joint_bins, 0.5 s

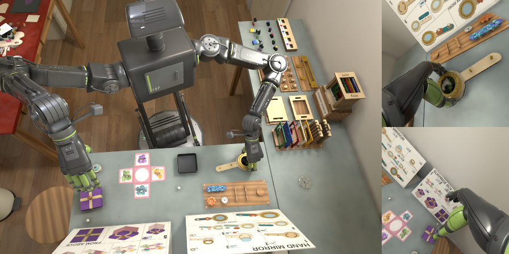R joints 0 123 31 106 112 -74 34, 411 -337 1221, -1 1 -100, 100 -5 -1, 96, tips 15 -12 123, 21 106 124, 4 106 125, -13 107 122, -28 104 102. L joints 65 62 -84 112 42 -54 56, 488 252 821, 0 0 -100, -99 13 0, 72, tips 16 -4 124, 24 -91 125, 6 -91 125, -10 -43 56, -22 -42 51. Torso joints 390. Base. Camera 711 -146 1940, -40 17 -90, 38 92 1

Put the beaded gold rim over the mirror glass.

128 128 128 128 128 128 128 255 128 128 128 128 128 128 128 128 128 128 128 128 128 128 128 128 128 128 128 128 128 128 218 127 147 128 128 117 127 128 117 128 128 128 128 128 128 128 128 128 128 128
